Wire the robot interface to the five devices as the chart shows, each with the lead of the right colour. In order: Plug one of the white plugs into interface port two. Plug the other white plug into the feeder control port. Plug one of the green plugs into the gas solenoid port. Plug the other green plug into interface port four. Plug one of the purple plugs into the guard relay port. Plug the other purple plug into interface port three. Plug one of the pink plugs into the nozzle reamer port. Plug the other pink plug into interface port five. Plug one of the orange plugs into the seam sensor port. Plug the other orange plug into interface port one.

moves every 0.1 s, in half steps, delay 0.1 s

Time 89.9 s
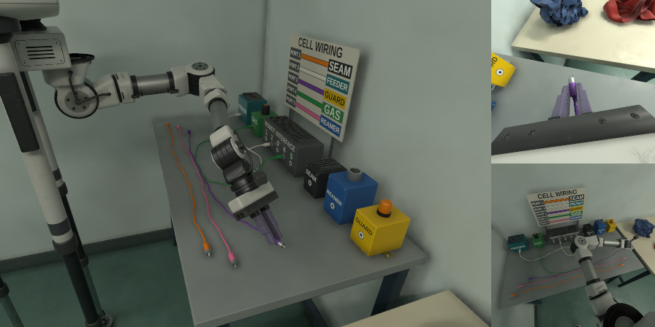C528 R521625389554570453435499424013e464562501

R552500515501462498500e513510468
R551502517500460500500e512508464
R551506517500460500500e513516462
R551508517502460501500e514518458
R553504518502460501500e513512454
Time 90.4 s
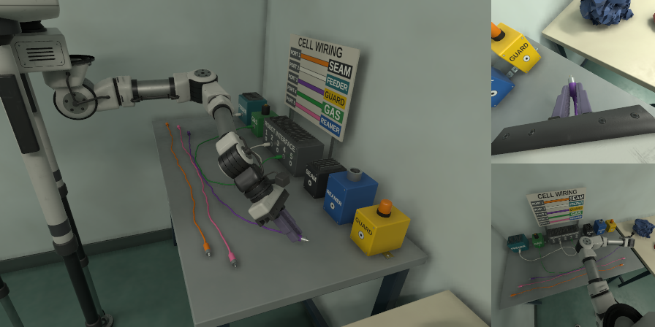C528 R535626393567569474464499407013e467565492

R549514517502460501500e515514450
R551514517501462498500
R552516515501462498500
R553520518500462500500
R551524517500462500500
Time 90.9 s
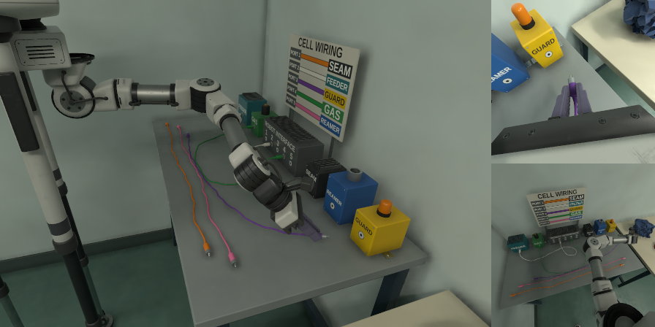C528 R548629397572569498497500400013e469569479

R549524519500466500500
R544522515501470498500
R547522516500474500500
R549524517500478500500
R545522517500482500500
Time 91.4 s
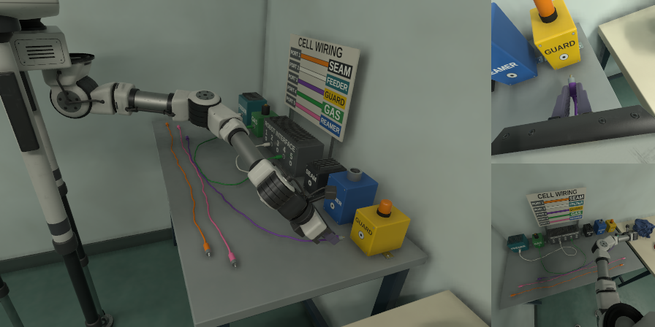C528 R560635402570570517524500403013e469575464

R536516512501486498500
R521508507
R508504503
R502500501500500500500
hold
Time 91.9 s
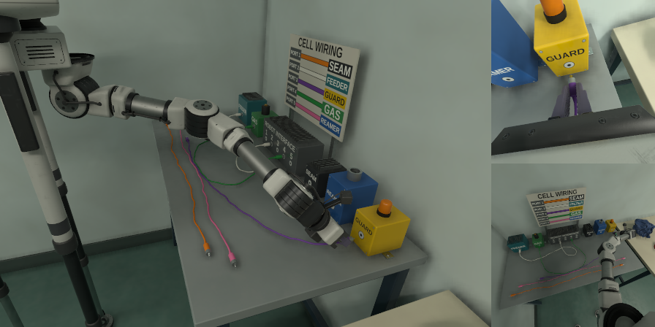C528 R566638404568569523532500405013e469577458

hold
hold
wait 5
R509494503
R519490506
R523490508500498500500
